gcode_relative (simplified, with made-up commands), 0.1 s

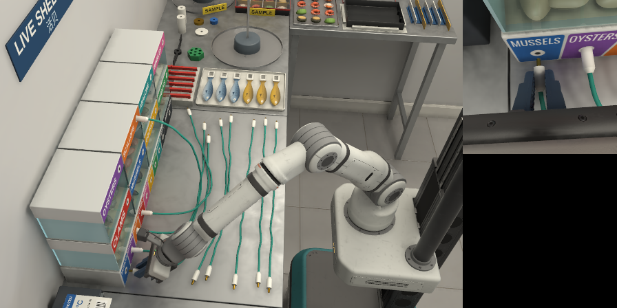R 722 340 41, 64 0 -77, 1 -100 1, 13. Base. Camera 423 950 1181, 6 -68 -73, -99 -10 1

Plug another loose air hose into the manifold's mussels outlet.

G91 G1 X4.4 Y0.5 Z0.4 A0.0 B0.0 C0.0 S0.4
